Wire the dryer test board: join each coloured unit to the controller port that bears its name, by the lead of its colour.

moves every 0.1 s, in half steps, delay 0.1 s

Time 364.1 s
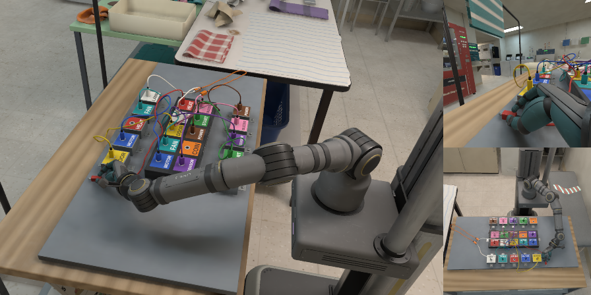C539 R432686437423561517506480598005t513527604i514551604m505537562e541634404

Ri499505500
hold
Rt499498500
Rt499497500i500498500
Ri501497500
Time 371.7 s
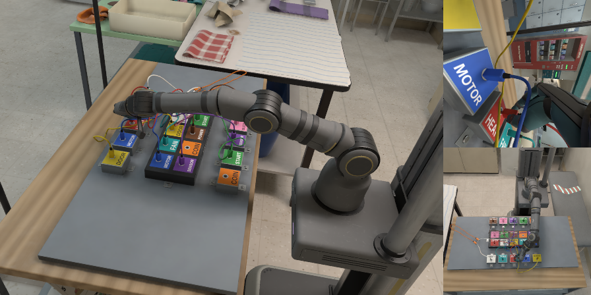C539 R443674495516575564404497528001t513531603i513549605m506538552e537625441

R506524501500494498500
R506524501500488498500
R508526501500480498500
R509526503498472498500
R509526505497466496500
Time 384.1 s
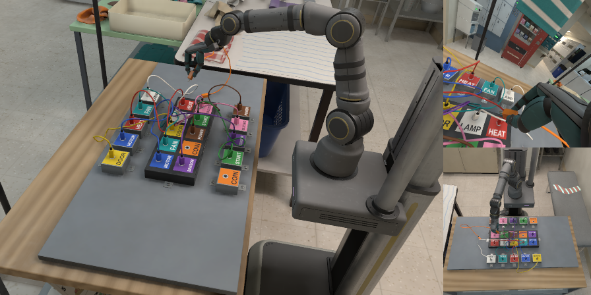C539 R488645519492599489414499552002t513529604i513548605m505538553e586584481

R482496361560480471500
R480498353564480473500
R480502349567478474500
R477508348569478476500e438522468
R480534361563480479500
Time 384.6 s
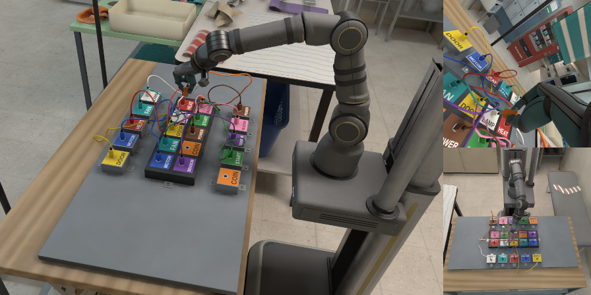C539 R486645491511595531408498539002t513529604i513548605m505538553e582584472

R483572389552484485500t503518493i503481492
R487602427535490492500t503516494i503484493
R493612461t502511497i501488496
R498602486t502513496i500487495
R500580498502498500500t502516494i501484493
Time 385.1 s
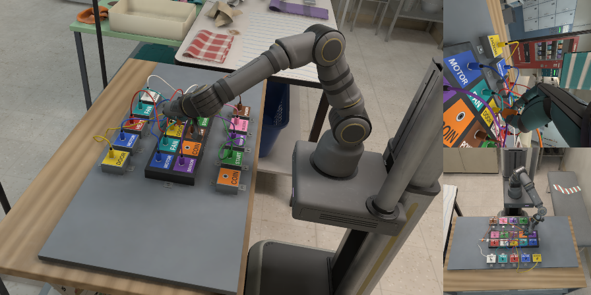C539 R483658471516577561404497529002t513528604i515548606m505538553e568591466

R508556499t501514495i502485494
R518534497t500513496i502487495
R529520493
R535510492
R531506493
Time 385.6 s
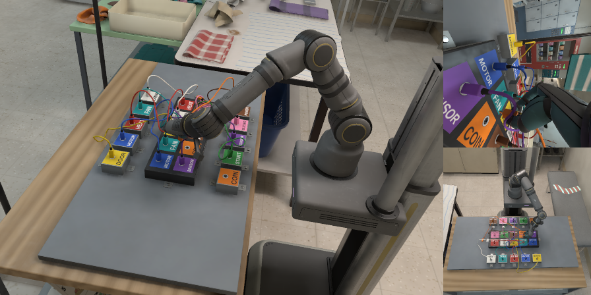C539 R485670470515577562404496528003t513528604i513548605m505538553e565593465

R522502496
R510500498
hold
hold
hold
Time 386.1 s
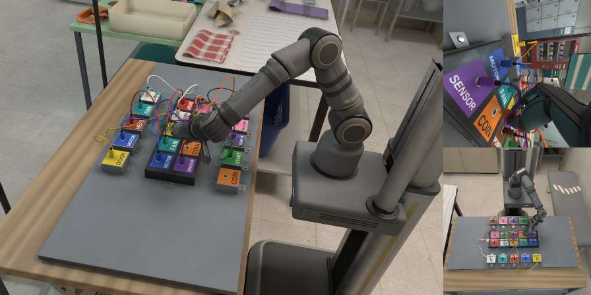C539 R489671469515577562404496528003t512528604i513548605m505538553e567591464

hold
hold
R501500504
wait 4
R500504502504500497500
R500510502505500495500
R500514502
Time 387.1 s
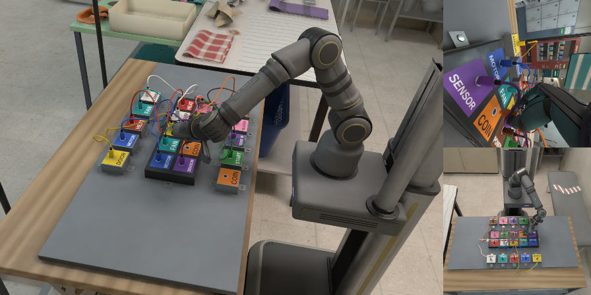C539 R489671469515577562404497528003t512528604i513548605m505538553e567592464

R500514502
R500512502
R502510502
R502510502
R500510502
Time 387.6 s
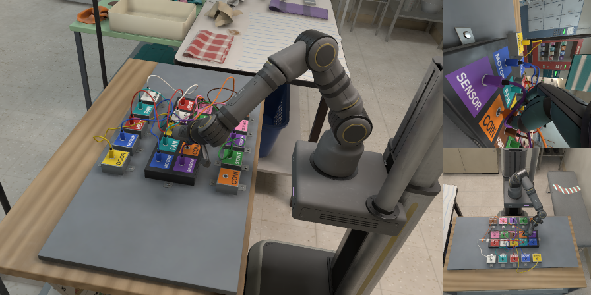C539 R489674469517575564404498528003t512528604i513548605m505538553e565593464

hold
Rt502514495i503485494
R500504502t503517494i503483493
Rt503519493i503480492
Rt504522491i504478490
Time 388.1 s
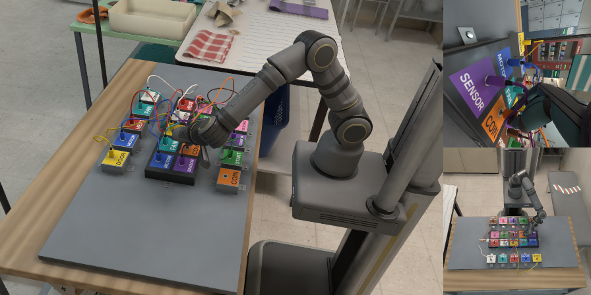C539 R489675469517575564404498528002t511528604i514548605m505538553e564593464

Rt504524490i504476488
Rt504526488i504473485
R502506502t505530486i506470483
R506510501t506530485i506469482
R508514501500498500500t506531485
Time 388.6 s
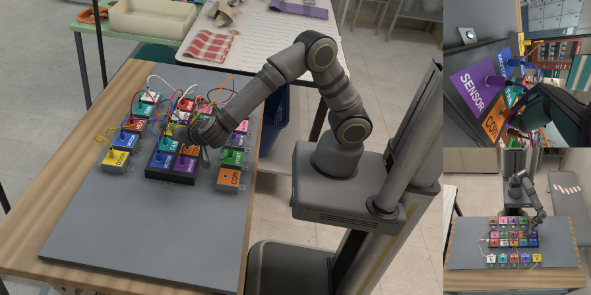C539 R489675469517575564404498528001t511529604i514548606m505538553e564593464

R509516503500494500500
R509518503500488498500
R509516503500480498500
R509516503500472498500
R509516505500466498500
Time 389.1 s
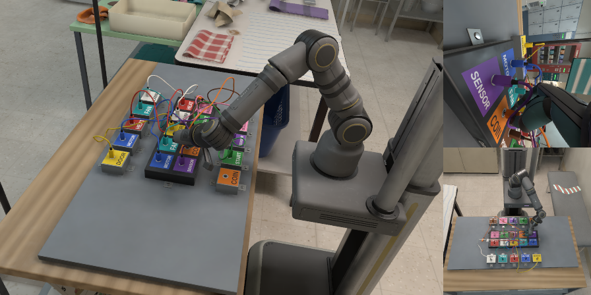C539 R490676469512575565403497522000t508531604i514549606m505538553e565592464

R509516507500462498500t509530485i507467481
R509518507500462498500
R507514507500468498500
R505506507
R501498508500490498500
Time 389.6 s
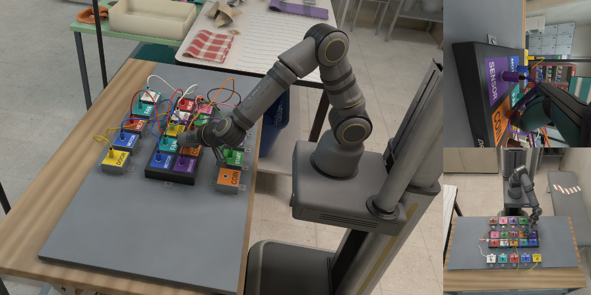C539 R490677468496575566400496498000t507531603i513549606m505538553e571589465

hold
hold
R501500506500500498500
hold
hold
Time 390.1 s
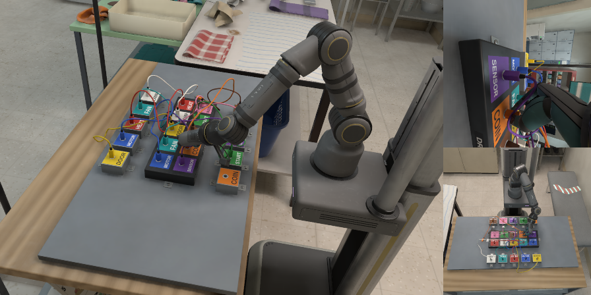C539 R490677469493575566400497493000t508531604i513549606m505538553e572588465

hold
Ri507467481
R501498506t507521491i505476488m500500502
Rt505504498i501494496m500498504
R501496506t504492500i499507499m500499506
R502490500t504491501i499509500m500499507
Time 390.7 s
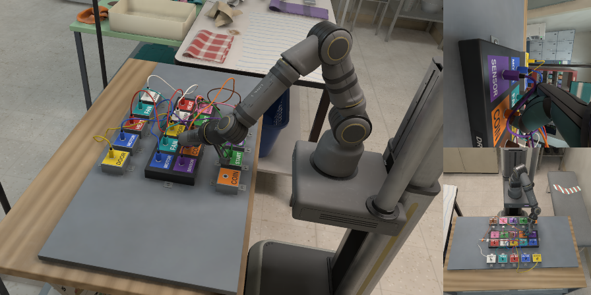C539 R490677469494575566400498493002t510529604i513550605m505537556e572588466

R503482491t503491501i499510500
R502464479t502492501i500505500
R502448467i500501500m500500502
R503436461m500500501
R505438459t500501500
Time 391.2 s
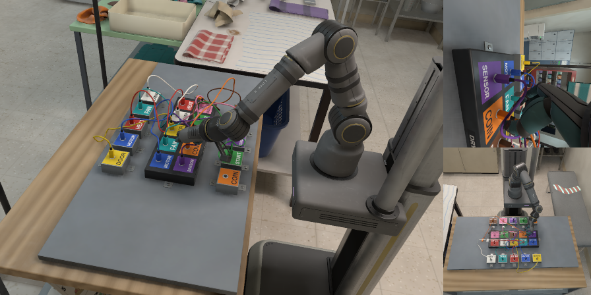C539 R490671465494575566400498494017t513518605i513559605m505536562e575587465

R503454471t499502500i500499500
Rt499503500
hold
R500498500
hold
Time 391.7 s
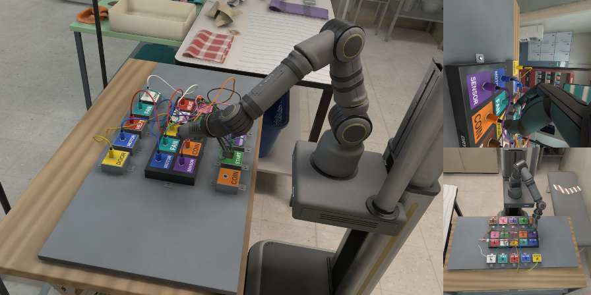C539 R491664461494575566400498493014t513521605i513558605m505536562e579585464

hold
R500472502496500501500t500494500i500505500
R502450502489502498500i500506500
R508442497471506495500
R512452490450510493500
R509470480432510494500
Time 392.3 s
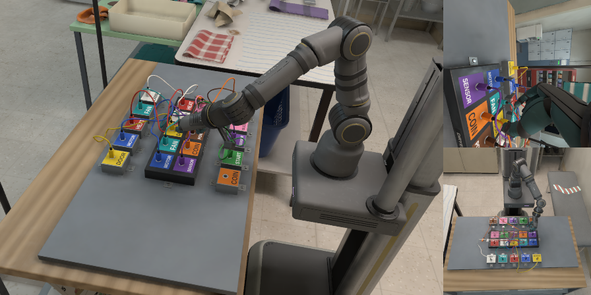C539 R492658460496580560400499495022t513515605i513564605m505536562e583584464

R499480472423512499500
R487488470420512506500
R475492472421516512500
R462494482422520516500
R454492494424526519500
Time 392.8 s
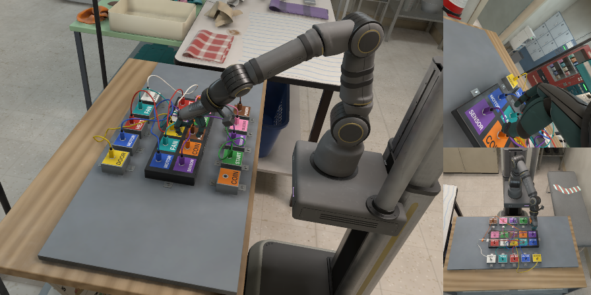C539 R491655453498599512400498505023t513515605i513564605m505536562e589582466

R445490512429532525500
R438488529434538528500
R434486552440544531500
R433482571445550532500
R439478592451556533500
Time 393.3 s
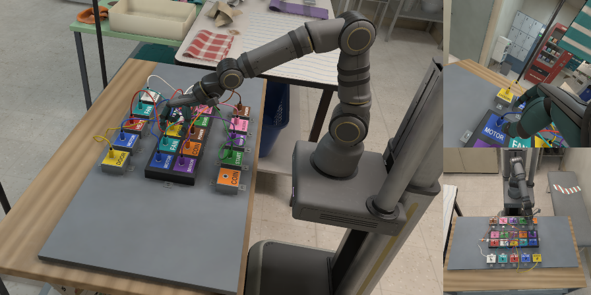C539 R479653455478592468406489532023t513515605i513564605m505536562e587582470

R446472607458560536500
R456466621465560534500
R468462629474562535500
R481466645479566532500
R493476656482570527500
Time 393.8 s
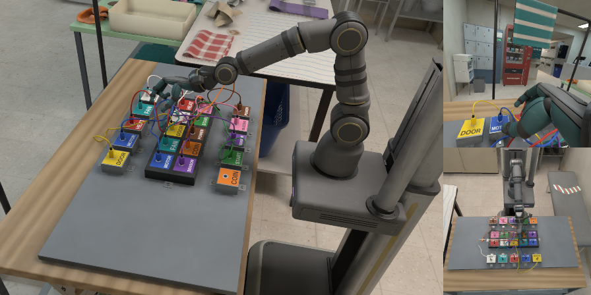C539 R467646477443573462431483570023t513515605i513564605m505536562e583583471

R508492663483572521500
R523508665483572517500e472510477
R538526660482572513500e466514480
R549540654481572509500e462516482
R560552646480570503500
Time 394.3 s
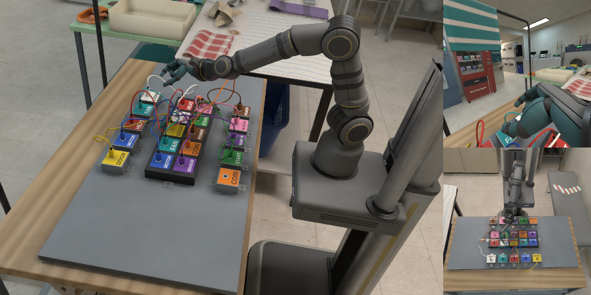C539 R470645510421560488475487596023t513515605i513564605m505536562e579585467

R570564636480568500500
R580576622481566497500
R590586610481566493500
R602588596482566489500
R610586582483566487500
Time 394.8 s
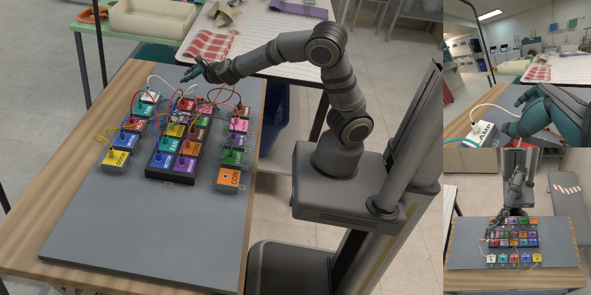C539 R485659537422560517521500598023t513515605i513564605m505536562e571589465

R602582559490556488500
R584578540494544489500
R556568519497526492500
R533556504497514494500
R516536497497504496500
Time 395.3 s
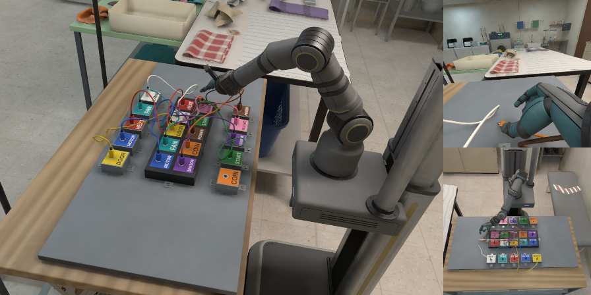C539 R502675548435567536552503586023t513515605i513564605m505536562e564593466

hold
hold
hold
hold
R486518511502494500500t500505500i500497500
R473536519504490497500t500507500i500495500
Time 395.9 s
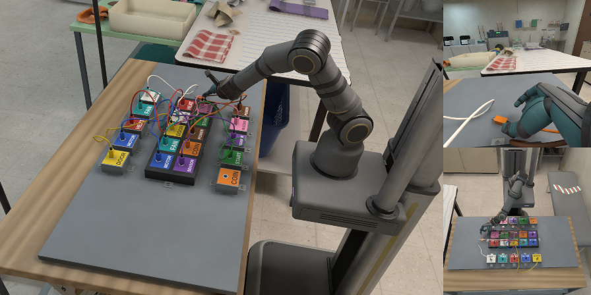C539 R504678547437568536552503585022t513515605i513564605m505536562e562595466

R467548522504488497500t500507500i500495500
R471546517504490497500t500506500i500495500
R482534511t500505500i500495500
R491522508t500504500i500495500
Rt500505500i500495500
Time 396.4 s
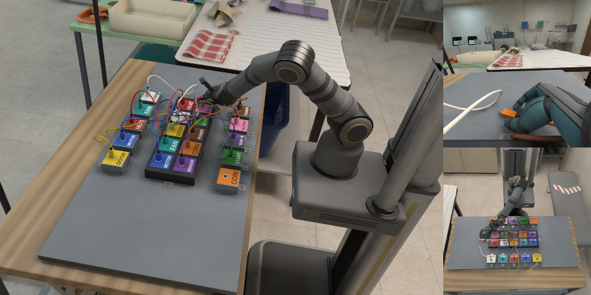C539 R498687550436569534547500588009t513525605i513556605m505536562e554602466

Rt500505500i500495500
Rt499505500i500495500
Rt499506499i500495500
Rt499503499i500498499
R498502500t500510497i501491497m500500499
